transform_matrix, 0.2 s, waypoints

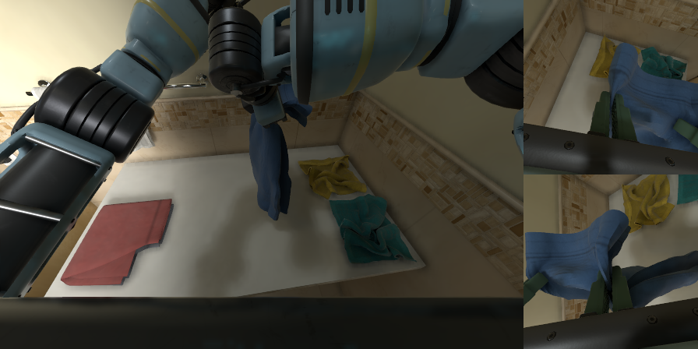R 529 -41 1221, 66 -35 -67, -75 -26 -60, 6. L 654 -19 1269, 22 -60 -77, -97 -24 -9, 5. Base. Head 0 46. Camera 129 0 1416, 70 0 -72, 0 -100 0
right matrix: -0.038 -0.753 0.657 0.529 -0.899 -0.262 -0.352 -0.041 0.437 -0.603 -0.667 1.221; gripper: 0.006
left matrix: 0.128 -0.968 0.217 0.654 -0.761 -0.236 -0.604 -0.019 0.636 -0.088 -0.766 1.269; gripper: 0.005
base: 0.000 0.000 0.000
head: -0.001 0.801

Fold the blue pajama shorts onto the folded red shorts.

right matrix: -0.069 -0.749 0.659 0.532 -0.893 -0.248 -0.375 -0.052 0.444 -0.614 -0.652 1.231; gripper: 0.004
left matrix: 0.110 -0.968 0.225 0.656 -0.762 -0.228 -0.606 -0.032 0.638 -0.105 -0.763 1.280; gripper: 0.007
head: -0.001 0.802
